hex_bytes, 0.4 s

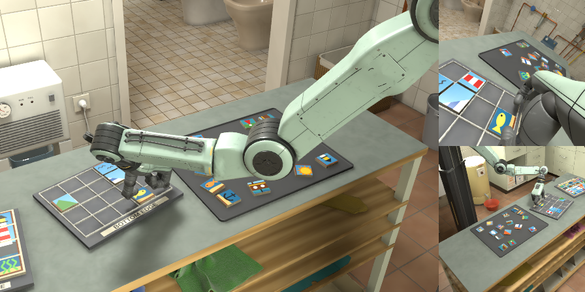R -154 853 1032, -9 99 9, 72 0 70, 30, tips 22 22 129, 22 90 131, 8 53 82, -13 49 74. Base. Camera 891, 2 57 82, 100 -4 0

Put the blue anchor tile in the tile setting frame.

5B5AB873A7E7885895BE380180E7F38008008008008008518017F3831800800800
